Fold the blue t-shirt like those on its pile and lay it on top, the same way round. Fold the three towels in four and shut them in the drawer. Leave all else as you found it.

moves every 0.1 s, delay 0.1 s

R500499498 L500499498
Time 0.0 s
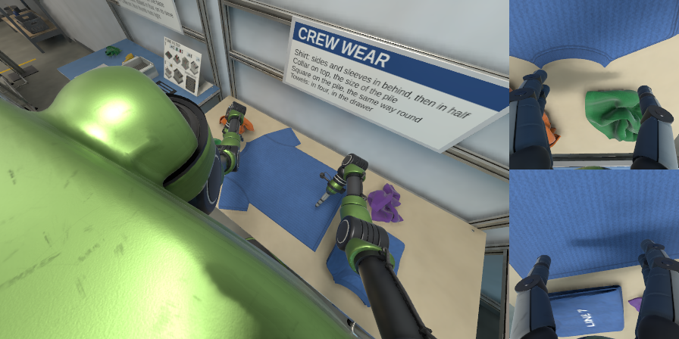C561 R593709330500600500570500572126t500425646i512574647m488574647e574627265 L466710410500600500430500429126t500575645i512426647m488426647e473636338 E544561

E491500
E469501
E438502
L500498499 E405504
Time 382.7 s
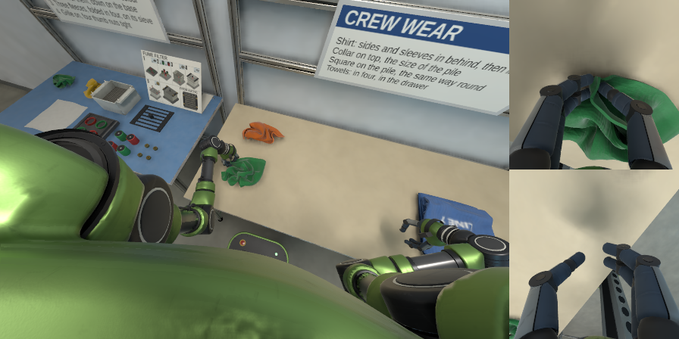C563 R656684269500600500526500403025t500478646i512521647m488521646e579652235 L466718373500600500590500545005t500514646i512491647m488492647e451654279 E517563

Li500506500m500506500
L499502499t500497499i500503499m500503499
Lt500484494i500511494m500511494
Lt500472486i500520488m500520488
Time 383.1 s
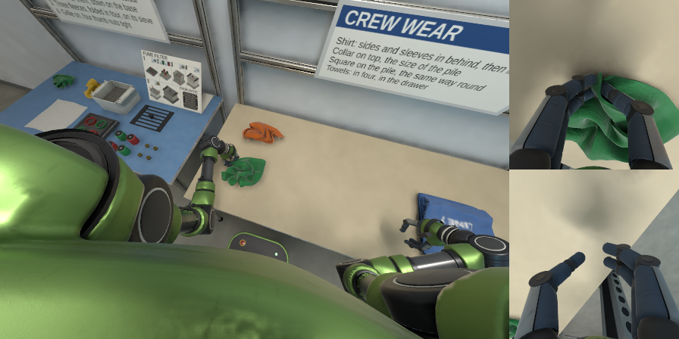C563 R656684269500600500526500403025t500478646i512521647m488521646e579652235 L466718373500600500590500545002t500515645i512495648m488496648e451654279 E517563

Lt500466478i500525484m500526483
hold
Lm500524485
Lt500469480
hold
L500502499
hold
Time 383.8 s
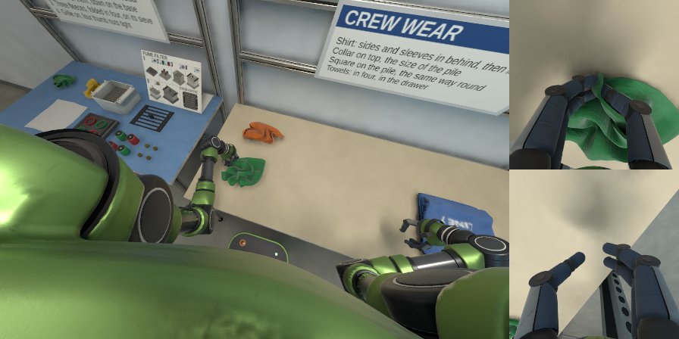C563 R656684269500600500526500403025t500478646i512521647m488521646e579652235 L466718372500600500590500545000t500510644i512497646m488498645e451654279 E517563

hold
L499501499
hold
hold
hold
L499502499
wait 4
L499501499
hold
hold
L500498499
L500493500
L501485500
L502477500
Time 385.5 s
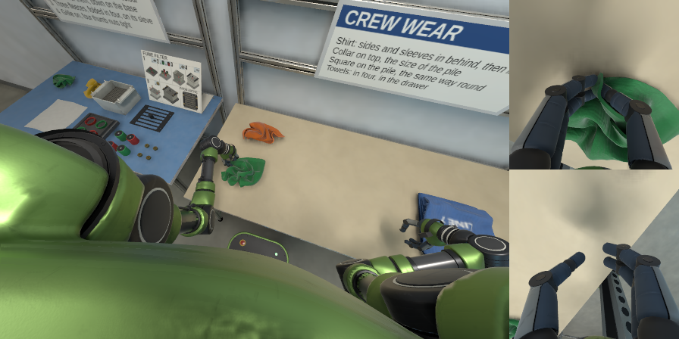C563 R656684269500600500526500403025t500478646i512521647m488521646e579652235 L466717372500600500590500544000t500510644i512497646m488498645e451654279 E517563

L504469500501499500500
L505463500
L507458501
L509455501
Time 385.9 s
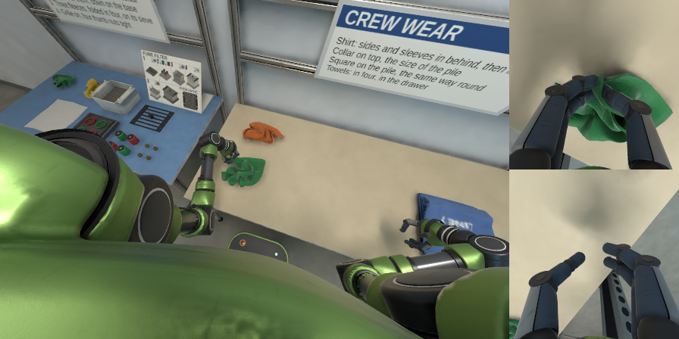C563 R656684269500600500526500403025t500478646i512521647m488521646e579652234 L467708373500600500589500545000t500510644i512497646m488498645e451654278 E517563

L512454500502501498500
L514455500504502497500
L517456500506502496500
L519457500508503496500
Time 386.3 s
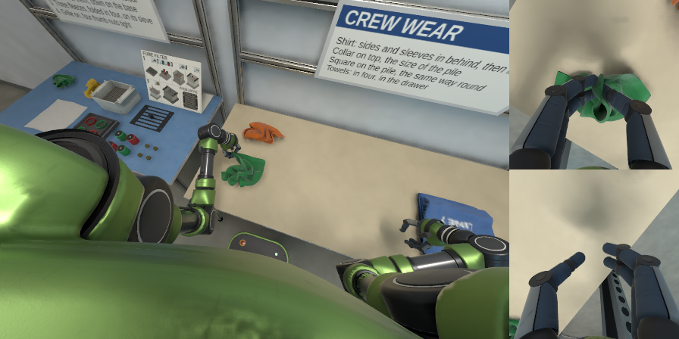C563 R656684269500600500526500403025t500478646i512521647m488521646e579652234 L471694373501600502590498544000t500510644i512497646m488498645e452654279 E517563

L522458499508503496500
L524460499508503496500
L525461499507503496500
L526461499507503496500
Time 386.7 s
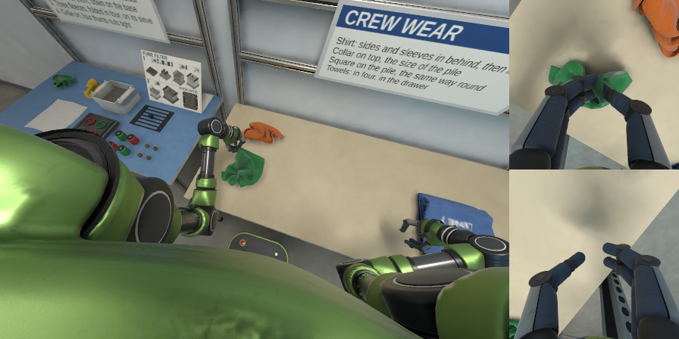C563 R656684269500600500526500403025t500478646i512521647m488521646e579652234 L478680373505599511591490541000t500510644i512497646m488498645e453654278 E517563

L526461499508503496500
L527461499508503496500
L526461499509503496500
L526460499509503496500
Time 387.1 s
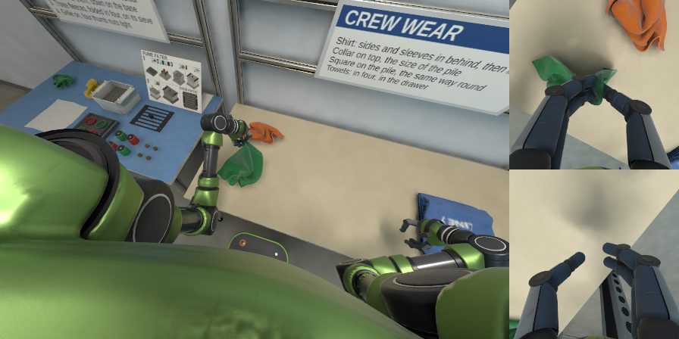C563 R656684269500600500526500403025t500478646i512521647m488521646e579652234 L487667374510598520591483537000t500510644i512497646m488498645e454653279 E517563

L525461499510504496500
L525461499510504495500
L525462498510504496500
L524464498510504496500
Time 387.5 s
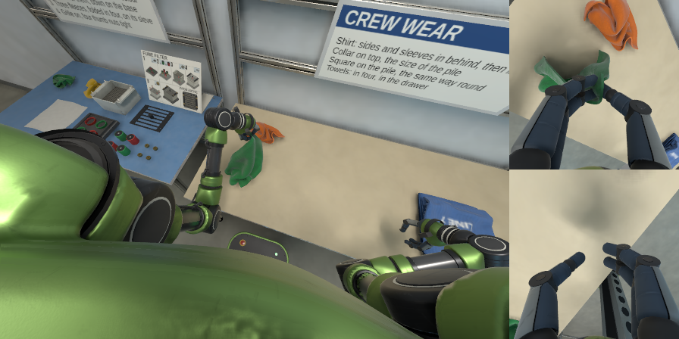C563 R656684269500600500526500403025t500478646i512521647m488521646e579652234 L496654374515594530592476531000t500510644i512497646m488498645e455653281 E517563

L521468498509504496500
L517473499507503497500
L513479499506502497500
L509485499
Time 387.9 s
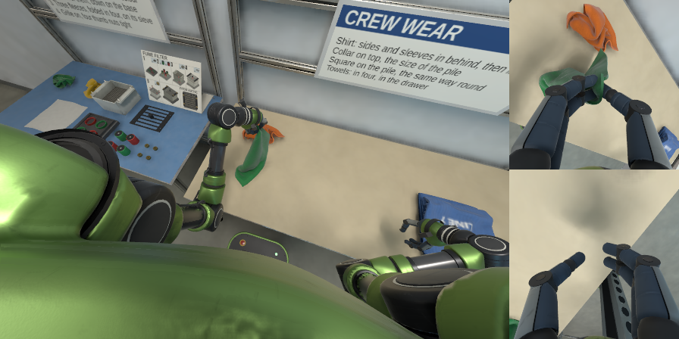C563 R656684269500600500526500403025t500478646i512521647m488521646e579652234 L504643374520590538592469524000t500510644i512497646m488498645e457652283 E517563

hold
L502496499501501499500
hold
L499499499
